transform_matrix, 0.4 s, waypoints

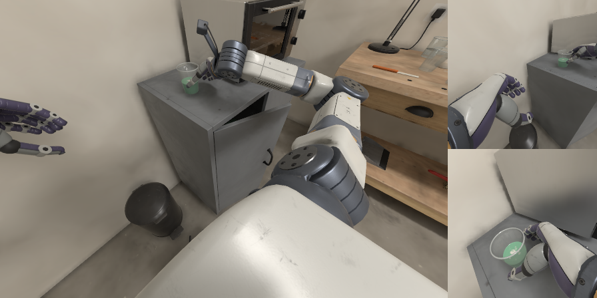R 566 -407 956, 69 37 -62, 47 -88 0, 92, tips 15 -6 124, 21 99 126, 4 101 125, -12 101 122, -28 101 104. L 484 10 1011, -2 -55 -84, -90 38 -23, 50, tips 15 -14 124, 21 -79 125, 4 -79 125, -12 -80 122, -27 -82 109. Base. Camera 101 -57 1218, 43 -48 -77, -74 -67 0
right matrix: 0.548 0.469 0.692 0.566 0.289 -0.883 0.370 -0.407 0.785 -0.003 -0.620 0.956; gripper: 0.092; thumb: 0.015 -0.006 0.124; index: 0.021 0.099 0.126; middle: 0.004 0.101 0.125; ring: -0.012 0.101 0.122; little: -0.028 0.101 0.104
left matrix: -0.440 -0.898 -0.021 0.484 -0.746 0.378 -0.548 0.010 0.500 -0.226 -0.836 1.011; gripper: 0.050; thumb: 0.015 -0.014 0.124; index: 0.021 -0.079 0.125; middle: 0.004 -0.079 0.125; ring: -0.012 -0.080 0.122; little: -0.027 -0.082 0.109
base: 0.000 0.000 0.000

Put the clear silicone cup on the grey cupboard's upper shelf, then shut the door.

right matrix: 0.546 0.464 0.697 0.589 0.285 -0.886 0.367 -0.396 0.788 -0.002 -0.616 0.949; gripper: 0.068; thumb: 0.015 0.011 0.124; index: 0.021 0.086 0.125; middle: 0.004 0.089 0.125; ring: -0.012 0.088 0.122; little: -0.028 0.089 0.109
left matrix: -0.440 -0.898 -0.021 0.484 -0.745 0.378 -0.549 0.010 0.501 -0.226 -0.835 1.011; index: 0.021 -0.080 0.125
